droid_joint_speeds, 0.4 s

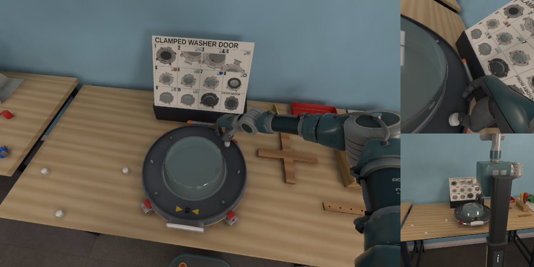R joints 73 25 -117 69 76 -17 13, 606 -31 905, 0 -1 -100, 70 71 -1, 32, tips 14 23 124, 24 70 125, 7 70 125, -9 40 66, -21 39 60. Torso joints 895. Base. Camera 124 6 1605, 56 7 -82, 13 -99 0

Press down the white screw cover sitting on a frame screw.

[-0.06, -0.05, 0.00, -0.11, 0.12, 0.03, -0.14, 0.68, 0.004, 0.003, -0.001, 0.000, 0.000, 0.000, 0.000, 0.000, 0.000, 0.000, 0.000, 0.000, 0.000, 0.000, 0.000, -0.001, 0.000, 0.000, 0.000]
